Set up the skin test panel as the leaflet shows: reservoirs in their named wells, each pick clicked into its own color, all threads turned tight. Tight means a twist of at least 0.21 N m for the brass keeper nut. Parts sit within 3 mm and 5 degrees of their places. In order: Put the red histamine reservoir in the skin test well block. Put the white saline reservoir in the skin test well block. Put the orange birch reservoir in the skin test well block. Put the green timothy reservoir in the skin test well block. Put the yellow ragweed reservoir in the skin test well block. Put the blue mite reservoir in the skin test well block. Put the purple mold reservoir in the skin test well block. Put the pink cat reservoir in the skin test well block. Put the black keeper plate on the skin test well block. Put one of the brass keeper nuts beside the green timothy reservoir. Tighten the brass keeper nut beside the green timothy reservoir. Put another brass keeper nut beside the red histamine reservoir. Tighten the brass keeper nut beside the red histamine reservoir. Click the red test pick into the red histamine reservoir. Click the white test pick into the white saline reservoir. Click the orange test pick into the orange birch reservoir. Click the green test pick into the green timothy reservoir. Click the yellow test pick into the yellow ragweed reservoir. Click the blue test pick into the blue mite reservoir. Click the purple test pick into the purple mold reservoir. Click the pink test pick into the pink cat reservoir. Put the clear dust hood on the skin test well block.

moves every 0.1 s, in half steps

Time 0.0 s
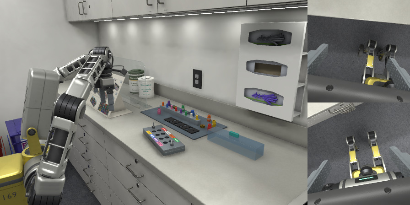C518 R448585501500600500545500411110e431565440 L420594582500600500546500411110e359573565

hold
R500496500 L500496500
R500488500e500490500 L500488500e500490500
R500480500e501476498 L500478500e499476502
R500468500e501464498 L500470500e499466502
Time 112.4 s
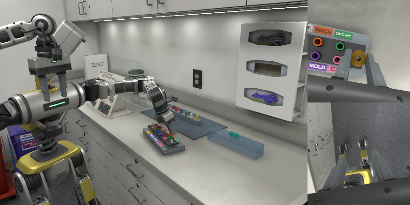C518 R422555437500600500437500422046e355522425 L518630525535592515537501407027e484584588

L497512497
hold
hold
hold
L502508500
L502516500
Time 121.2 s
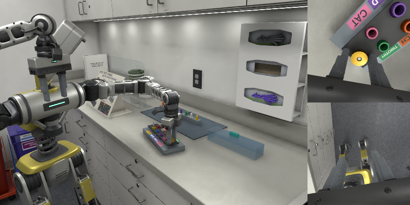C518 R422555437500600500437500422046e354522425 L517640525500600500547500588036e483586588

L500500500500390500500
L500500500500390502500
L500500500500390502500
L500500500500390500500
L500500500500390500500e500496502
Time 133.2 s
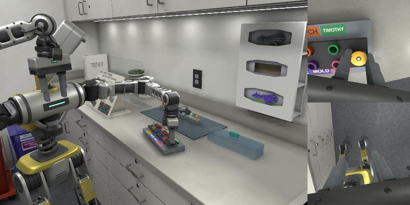C518 R422555437500600500437500422046e355522425 L517640525500600500508500400026e483587588

L500500498500604500500
L500500498500602500500e500494502
L500500498500602500500
L500500498500604500500
L500500498500604500500
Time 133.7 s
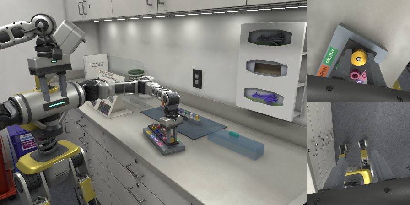C518 R422555437500600500437500422046e355522425 L517641525500600500416500445026e483586588

L500500498500604500500
L500500498500602500500
L500500498500602500500
L500500498500604500500e500494502
L500500498500604500500
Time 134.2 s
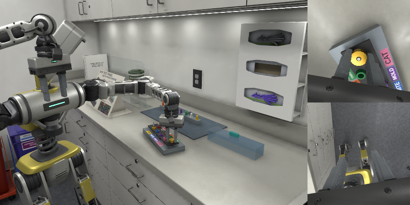C518 R422555437500600500437500422046e355522425 L517641525500600500408500539026e483586588

L500500498500602500500
L500500498500602500500
L500500498500604500500
L500502498500604500500
L500502498500602500500e500494502
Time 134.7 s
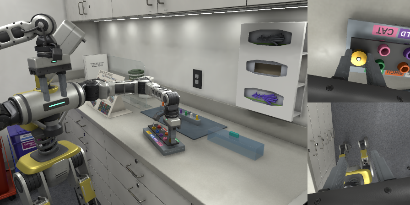C518 R422555437500600500437500422046e355522425 L517641525500600500471500596026e483586588

L500502498500602500500
L500502500500604500500
L500502500500604500500
L500502500500602500500
L500502500500580500500
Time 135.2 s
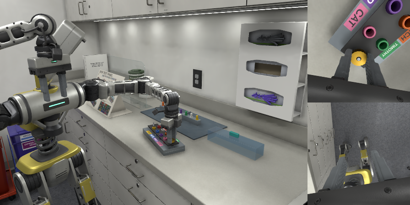C518 R422555437500600500437500422046e354522425 L517641525500600500562500578026e483586588

L500502500500538500500
L500500500500510500500
hold
hold
L500500500500500500510
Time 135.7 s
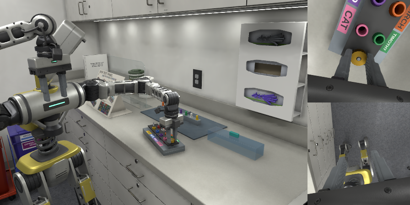C518 R422555437500600500437500422046e355522425 L517641525500600500581500559026e483586588

hold
hold
hold
L500500500500476500500
L500500500500434500500e500496502
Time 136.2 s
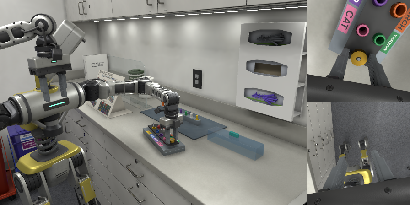C518 R422555437500600500437500422046e355522425 L517641525500600500580500560036e483586588

L500500500500406500500
L500500498500398500500
L500502500500398500500
L500500500500398500500
L500500500500398500500e500494502
